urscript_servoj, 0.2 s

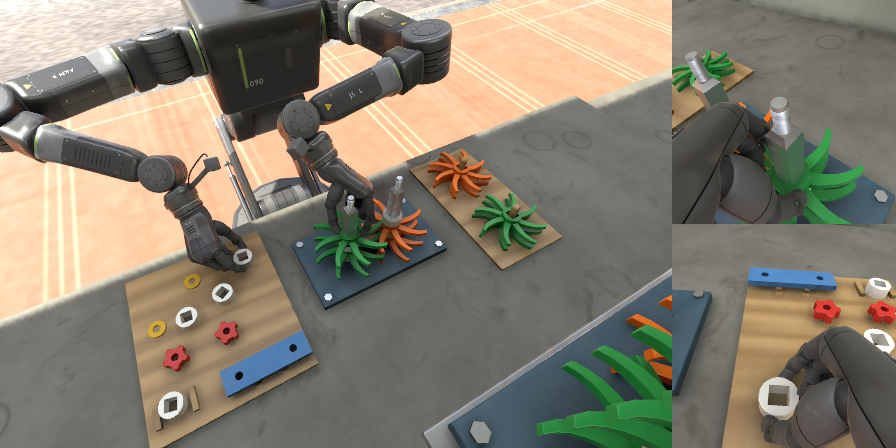R joints 113 74 -121 129 -142 44 -72, 482 -239 19, 16 47 -87, 94 -33 0, 22, tips 15 21 124, 15 73 126, 6 43 74, -10 40 66, -22 39 60. L joints 107 7 -98 95 53 -99 153, 575 -28 95, 42 -27 -87, -54 -84 0, 21, tips 15 -22 124, 15 -71 125, 7 -45 63, -10 -42 56, -22 -42 51. Torso joints 174. Base. Camera 905 -223 626, -54 26 -80, 46 89 -1
servoj([1.9742, 1.2974, -2.1073, 2.2570, -2.4748, 0.7740, -1.2516]) # right
rq_move(195) # right
set_thumb([0.015, 0.021, 0.124]) # right
set_index([0.015, 0.073, 0.126]) # right
set_middle([0.006, 0.043, 0.074]) # right
set_ring([-0.010, 0.040, 0.066]) # right
set_little([-0.022, 0.039, 0.060]) # right
servoj([1.8745, 0.1228, -1.7099, 1.6507, 0.9302, -1.7279, 2.6789]) # left
rq_move(200) # left
set_thumb([0.015, -0.022, 0.124]) # left
set_index([0.015, -0.071, 0.125]) # left
set_middle([0.007, -0.045, 0.063]) # left
set_ring([-0.010, -0.042, 0.056]) # left
set_little([-0.022, -0.042, 0.051]) # left
set_torso([0.174])
set_base([0.000, 0.000, 0.0000])

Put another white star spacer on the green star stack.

servoj([1.9728, 1.2969, -2.1075, 2.2558, -2.4763, 0.7740, -1.2504]) # right
rq_move(239) # right
set_thumb([0.016, 0.031, 0.122]) # right
set_index([0.016, 0.063, 0.124]) # right
set_middle([0.006, 0.043, 0.072]) # right
set_ring([-0.010, 0.040, 0.064]) # right
set_little([-0.021, 0.040, 0.058]) # right
servoj([1.8699, 0.1210, -1.7149, 1.6509, 0.9265, -1.7248, 2.6835]) # left
rq_move(204) # left
set_thumb([0.015, -0.021, 0.124]) # left
set_index([0.015, -0.072, 0.125]) # left
set_ring([-0.010, -0.041, 0.056]) # left
set_little([-0.021, -0.041, 0.051]) # left
set_base([0.000, 0.000, -0.0002])
